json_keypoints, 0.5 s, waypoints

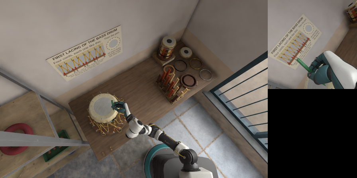R 570 -541 440, 96 -26 -12, -28 -95 -12, 4, tips 15 37 125, 19 57 125, 4 56 125, -13 54 123, -28 55 109. Base. Camera 466 -268 1405, -4 -38 -92, -100 4 3
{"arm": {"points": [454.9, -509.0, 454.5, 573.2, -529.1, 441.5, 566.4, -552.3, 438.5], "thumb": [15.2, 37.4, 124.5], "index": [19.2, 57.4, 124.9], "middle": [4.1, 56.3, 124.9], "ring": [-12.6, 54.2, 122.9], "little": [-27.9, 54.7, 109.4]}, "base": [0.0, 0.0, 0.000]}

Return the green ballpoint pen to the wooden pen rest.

{"arm": {"points": [444.1, -481.5, 469.8, 561.5, -502.4, 452.9, 556.1, -521.6, 451.4], "thumb": [15.8, 58.2, 116.6], "index": [19.5, 44.1, 119.7], "middle": [4.6, 50.6, 122.2], "ring": [-12.5, 53.4, 122.7], "little": [-27.8, 54.7, 109.4]}, "base": [0.0, -0.1, 0.000]}
